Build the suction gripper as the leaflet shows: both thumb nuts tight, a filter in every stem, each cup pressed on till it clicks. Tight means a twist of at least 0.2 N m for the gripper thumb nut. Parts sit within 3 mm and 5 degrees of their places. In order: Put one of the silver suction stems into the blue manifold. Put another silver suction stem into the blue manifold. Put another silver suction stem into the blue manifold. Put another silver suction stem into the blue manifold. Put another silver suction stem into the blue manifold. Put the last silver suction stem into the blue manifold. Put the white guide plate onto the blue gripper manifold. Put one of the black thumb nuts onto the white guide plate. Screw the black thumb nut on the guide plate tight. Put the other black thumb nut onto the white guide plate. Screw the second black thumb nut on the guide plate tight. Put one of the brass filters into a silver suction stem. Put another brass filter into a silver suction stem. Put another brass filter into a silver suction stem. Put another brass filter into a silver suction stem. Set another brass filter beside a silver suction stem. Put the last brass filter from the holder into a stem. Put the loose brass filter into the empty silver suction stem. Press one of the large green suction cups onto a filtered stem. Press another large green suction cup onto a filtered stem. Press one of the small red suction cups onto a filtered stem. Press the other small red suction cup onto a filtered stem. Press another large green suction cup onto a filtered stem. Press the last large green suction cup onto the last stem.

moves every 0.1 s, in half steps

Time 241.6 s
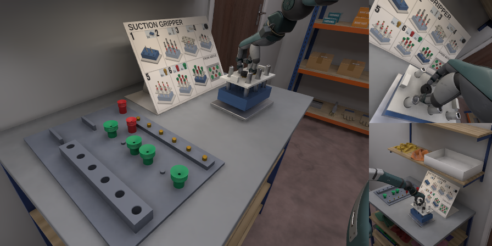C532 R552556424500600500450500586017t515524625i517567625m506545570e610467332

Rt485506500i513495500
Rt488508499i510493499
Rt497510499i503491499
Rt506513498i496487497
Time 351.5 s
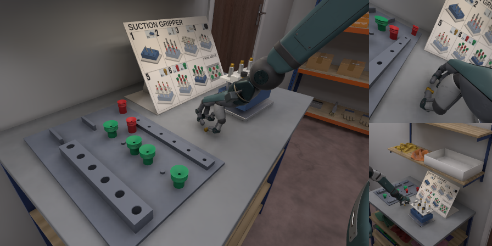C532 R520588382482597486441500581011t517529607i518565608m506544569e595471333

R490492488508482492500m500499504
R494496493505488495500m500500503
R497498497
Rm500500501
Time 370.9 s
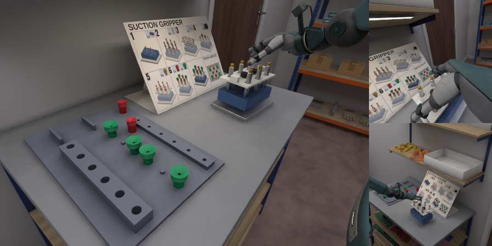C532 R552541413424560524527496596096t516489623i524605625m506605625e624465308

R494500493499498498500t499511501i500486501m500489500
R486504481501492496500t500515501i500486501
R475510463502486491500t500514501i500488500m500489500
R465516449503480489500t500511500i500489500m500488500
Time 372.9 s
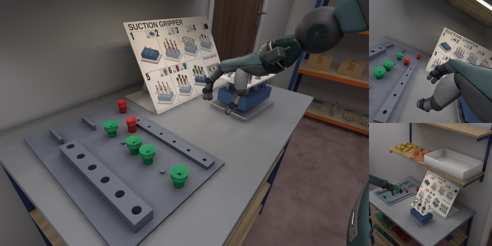C532 R523557364470595490435488575054t515512625i524581626m506581625e624465312

R467516447508468485500
R467516447508468485500
R466516445508466485500
R467516441509466487500
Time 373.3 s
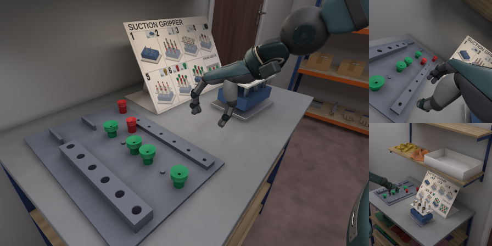C532 R517561354484598491418492557054t515512625i524581626m506581625e619465315

R463516435509466489500
R462518432509466489500
R460518430509466489500
R461520428507466490500
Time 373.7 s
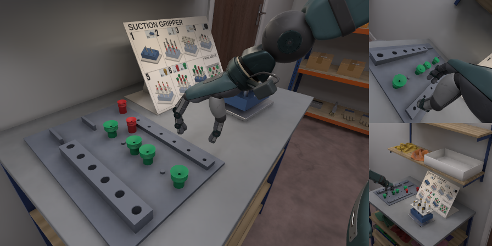C532 R510565342494600496406496535054t515512625i524581626m506581625e612465317

R464520431506470492500
R469520440505476495500
R477518455503482497500
R485518469502488499500
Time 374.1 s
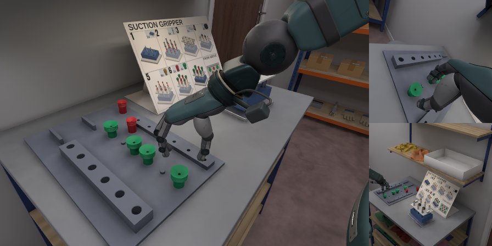C532 R504569330500600500402500517054t515512625i524581626m506581625e605466317

R493514481502494499500
R497506490500498500500
hold
hold
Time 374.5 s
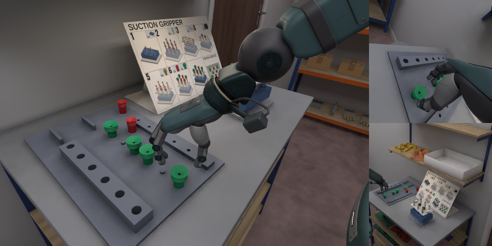C532 R503570328500600500401500515054t515512625i524581626m506581625e603466317

R500502500t500501500i500499500m500499500
R500512500t500505500i500495500m500495500
R500522500
R500532500t500505500i500495500m500495500
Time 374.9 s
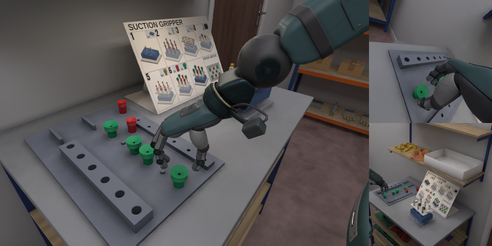C532 R503573328500600500401500515046t515516625i523577626m506577625e602467317

R498536501t500504500i500495500m500495500
R500530500t500504500i500494500m500495500
R500520500t500504500i500494500m500495500
R500510500t500505500i500494500m500495500
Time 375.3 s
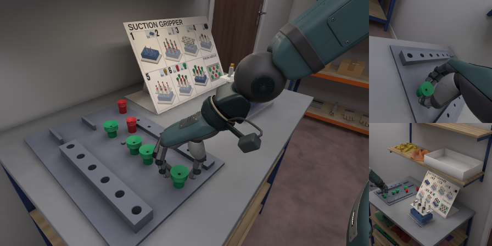C532 R503579328500600500401500515036t515520625i523571626m506571625e598468318

Rt500505500i500494500m500495500
Rt500505500i500494500m500495500
Rt500501500i500498500m501500500
Rt500511497i499495498m500496498
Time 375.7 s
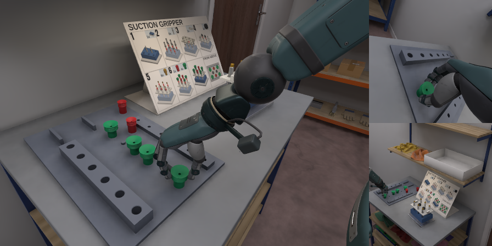C532 R503579328500600500401500515031t515522625i524567626m507568625e597468318

Rt501521494i499491497m500492497
Rt502528491i498487496m499488496
Rt503526492m499488496
Ri498486496m499487495
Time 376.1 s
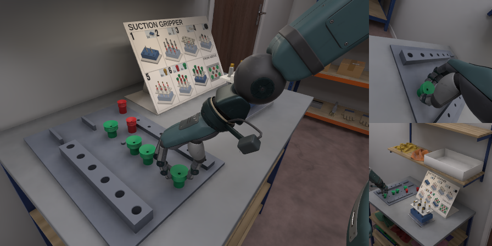C532 R503579328500600500401500515027t515525624i524567625m506568625e597468318

hold
R500498500
R500492500
R502484501
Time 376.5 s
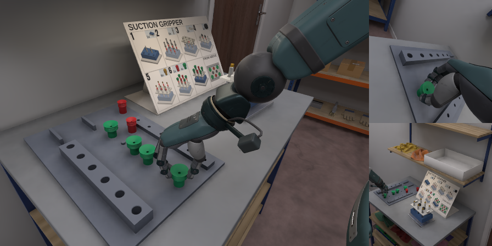C532 R503578328500600500401500515027t516525624i524566625m506567625e597468318

R506474507500502500500
R511468516500504500500
R524468533500508500500
R537468550500514500500
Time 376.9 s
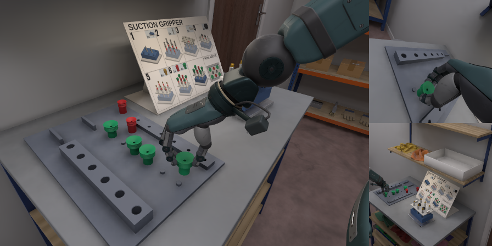C532 R506572333500600500402500519027t516525624i524566625m506567625e603466318

R550468569500520500500
R557466584500524500500
R563468591499526498500
R564468594501528498500
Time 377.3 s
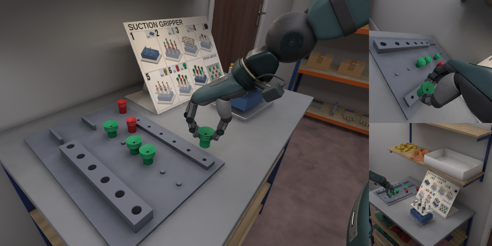C532 R516566346499600500406500533027t516525624i524566625m506567625e614465317

R564470596501528498500
R564468596502530499500
R565466598502530499500
R567464598502530499500
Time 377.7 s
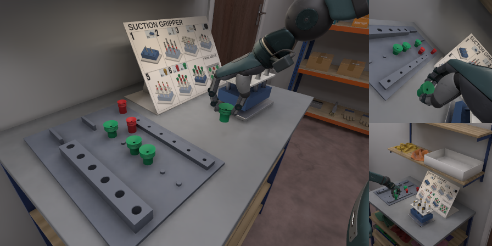C532 R530559367499600500416500554027t516525624i524566625m506567625e622465313

R566464596501530498500
R566462596501530498500
R568460595502530499500
R568460595502530499500t501526492
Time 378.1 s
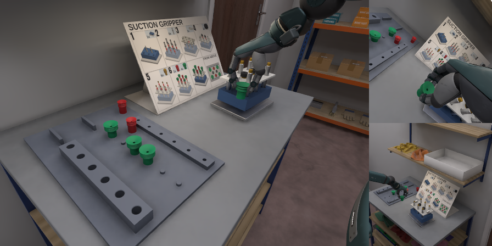C532 R541552382499600500427500569027t516525624i524566625m506567625e625465310

R569462593501528498500
R570462595501528498500
R569464597502528499500
R569468597502528499500
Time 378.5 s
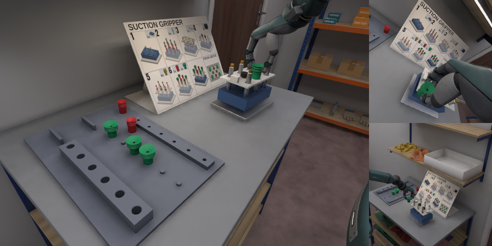C532 R556543403499600500444500583027t515525624i524566625m506567625e623465311

R567474598501526498500
R565478600501524498500
R560482597502522499500
R555486593502520499500
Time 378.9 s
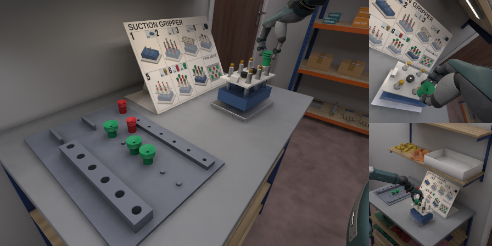C532 R566539420500600500457500590027t515525624i524566625m506567625e619465318

R546490576500516500500
R537496560500512500500
R528500542502508499500
R518502528502504499500
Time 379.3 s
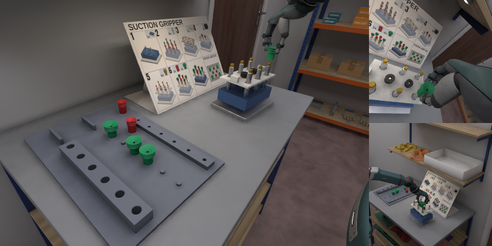C532 R573538433500600500466500594027t515525624i524566625m506567625e616466325

R510502514
hold
hold
hold
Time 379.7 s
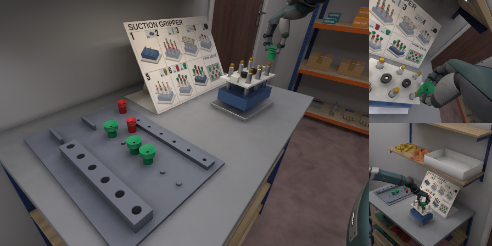C532 R574538434500600500467500594027t515525624i524566625m506567625e616466327

R501510502499504502500
R499520504497506503500
R499524502
R500522500
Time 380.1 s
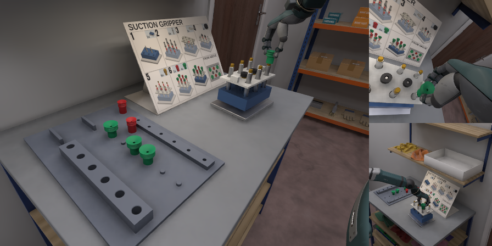C532 R574542434499600498469501595027t515525624i524566625m506567625e616466328

R501520498
R500520500
R501518502
R500520500
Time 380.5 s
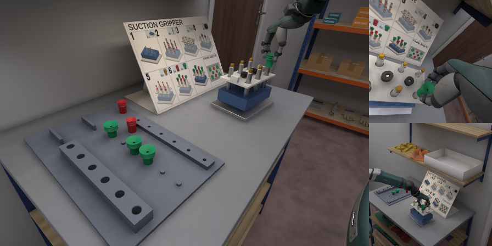C532 R574545434499600499469500595027t515525624i524566625m506567625e615466329

R500520500
R500518500
R500506500
R500496500t503526492
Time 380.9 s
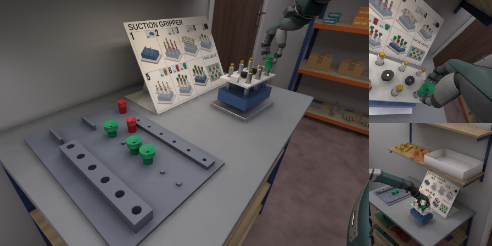C532 R574546434499600499469501595027t515525624i524566625m506567625e615466329

R500494500
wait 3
Rt501514497i499493498m500494498
Rt500501500i500499500m500499500
R500496500t500498500i500502500m500502500
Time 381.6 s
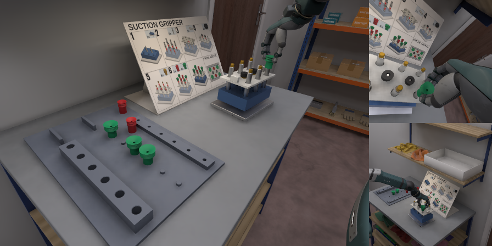C532 R574546434499600499469501595029t515523625i524566626m506568625e615466329

R500496500t500496500i500504500m500504500
Rt500491500i500512500m500511500
Rt500488500i500515500m500514500
Rt500492500i500511500m501509500
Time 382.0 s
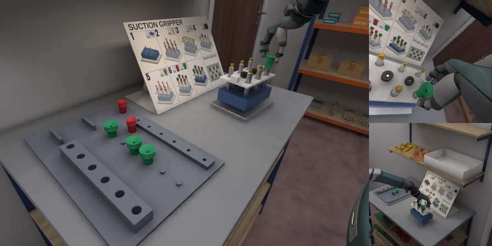C532 R574545434499600499469501595051t515513625i524579626m506580625e615466329

hold
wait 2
R500498500
R500492500t500501500
R500484500
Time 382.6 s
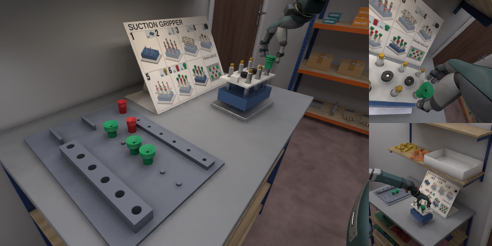C532 R574545434499600499469501595055t515512625i524582626m507581625e615466329

R500474500
R493472496500498500500
R478480487500494500500
R458492476500490500500
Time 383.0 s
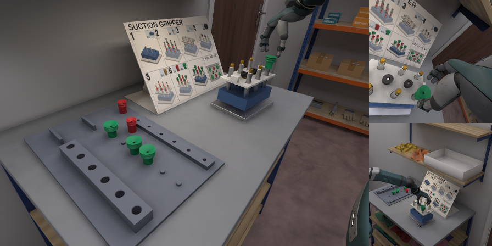C532 R572540433499600499467501594054t515512625i524582626m507581625e616466327

R438502465500484500500
R421510455500480500500
R407514449500476500500
R400518445500474500500
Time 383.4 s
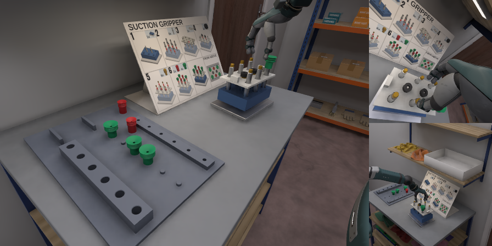C532 R558541425499600499455501589054t515513625i524582626m507581625e614466326

R397520444500474500500
R397522444500476500500
R395522442501476502500
R394524440501476502500
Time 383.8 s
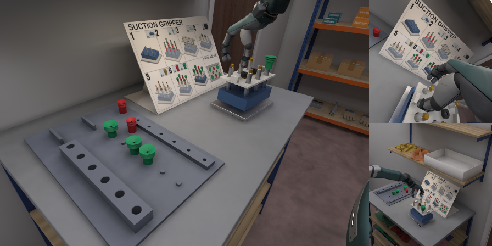C532 R538545414500600499439501580054t515513625i524582626m507581625e610466328

R396526440500476500500
R397526442500476500500
R397528442500476500500
R397528442501476502500
